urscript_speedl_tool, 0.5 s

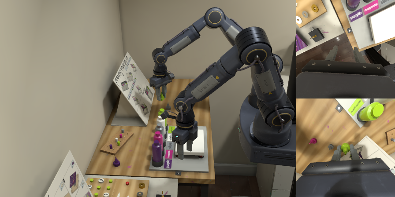R 24 820 1526, 1 100 0, -76 0 -66, 28. L 99 808 1042, 0 100 0, 60 0 80, 52. Base. Camera 951, -3 48 88, 100 6 0

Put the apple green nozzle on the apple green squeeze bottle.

speedl(in_tool([0.135, 0.137, -0.054, 0.00, -0.01, -1.19]), a=5) # right
rq_move(255) # right
speedl(in_tool([0.000, -0.001, 0.000, 0.00, 0.00, 0.00]), a=5) # left
rq_move(133) # left
set_base([0.000, 0.000, 0.000])
